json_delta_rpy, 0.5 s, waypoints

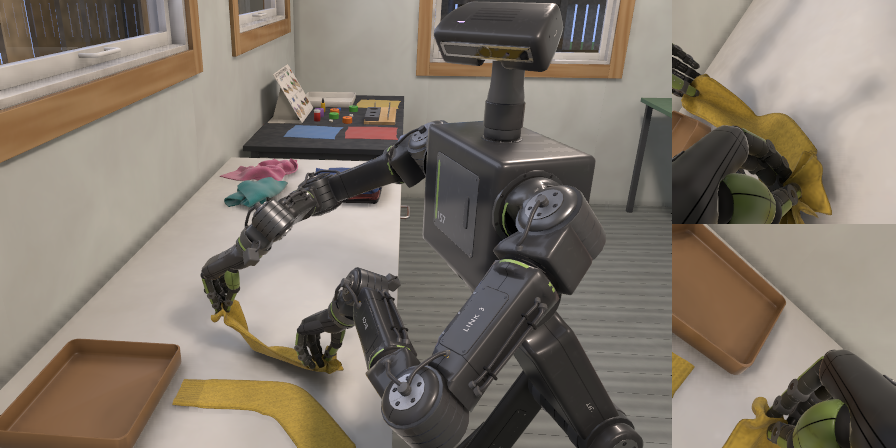R 504 -201 915, 2 -7 -100, 94 -35 4, 0, tips 15 39 125, 22 52 126, 3 47 125, -13 46 122, -28 49 109. L 321 -60 845, 3 3 -100, -55 84 1, 0, tips 23 -51 121, 22 -67 124, 8 -51 126, -13 -55 121, -28 -57 109. Base. Camera 542 897 1534, -23 -90 -38, -97 25 0

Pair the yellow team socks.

{"right": {"position": {"x": -23.9, "y": 38.2, "z": 8.4}, "rotation": {"roll": -2.1, "pitch": -5.0, "yaw": 3.6}, "thumb": {"thumb_x": 4.5, "thumb_y": 37.0, "thumb_z": -20.0}, "index": {"index_x": -3.7, "index_y": -22.5, "index_z": -11.2}, "middle": {"middle_x": 2.7, "middle_y": -8.8, "middle_z": -5.1}, "ring": {"ring_x": 0.0, "ring_y": -0.1, "ring_z": 0.0}, "little": {"little_x": 0.1, "little_y": 0.0, "little_z": 0.0}}, "left": {"position": {"x": -22.1, "y": 73.6, "z": 77.4}, "rotation": {"roll": 0.0, "pitch": -0.2, "yaw": -18.0}, "thumb": {"thumb_x": -3.4, "thumb_y": -25.2, "thumb_z": -15.2}, "index": {"index_x": -1.2, "index_y": 13.2, "index_z": -4.2}, "middle": {"middle_x": -2.7, "middle_y": 11.9, "middle_z": -6.5}, "ring": {"ring_x": 0.0, "ring_y": 0.1, "ring_z": 0.0}, "little": {"little_x": 0.1, "little_y": -0.4, "little_z": 0.0}}}
